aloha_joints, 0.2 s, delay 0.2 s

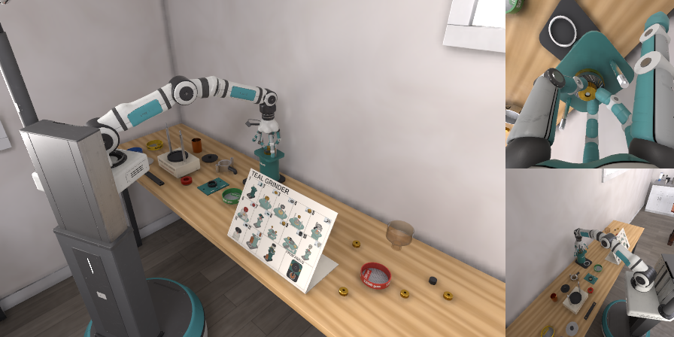R joints 39 65 46 0 69 2, 632 -457 193, 1 -1 -100, 76 -65 1, 18, tips 0 -18 143, 99 -32 141, 12 10 143, -6 17 143, -90 -29 144. Torso joints 773. Base. Camera -813 -1010 983, 79 35 -51, 39 -92 -4
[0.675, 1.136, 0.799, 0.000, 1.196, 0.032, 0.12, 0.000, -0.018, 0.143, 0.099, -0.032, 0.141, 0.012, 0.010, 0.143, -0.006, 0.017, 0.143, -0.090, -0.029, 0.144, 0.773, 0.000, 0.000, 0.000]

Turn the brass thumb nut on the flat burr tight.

[0.679, 1.134, 0.796, 0.001, 1.203, -0.082, 0.12, 0.000, -0.020, 0.143, 0.100, -0.032, 0.140, 0.012, 0.010, 0.143, -0.006, 0.017, 0.143, -0.089, -0.029, 0.145, 0.773, 0.000, 0.000, 0.000]
